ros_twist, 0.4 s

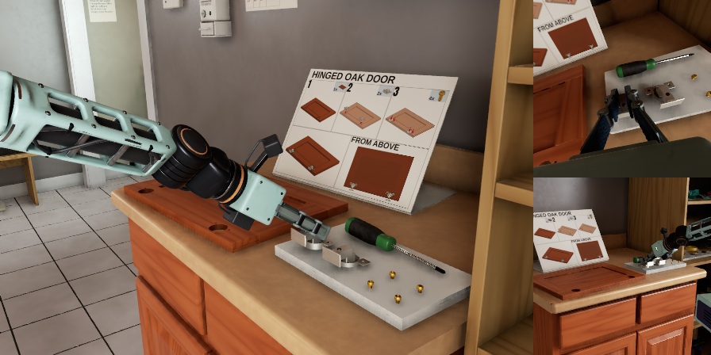R 826 41 52, 77 28 -57, 34 -94 1, 15. Base. Camera 583 -700 378, 21 93 -29, 97 -22 -3

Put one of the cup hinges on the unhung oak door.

twist: {linear: {x: -0.049, y: 0.074, z: 0.116}, angular: {x: 0.00, y: 0.00, z: 0.00}}
gripper: {position: 0.007}
cmd_vel: {linear: {x: 0.000, y: 0.000}, angular: {z: 0.000}}
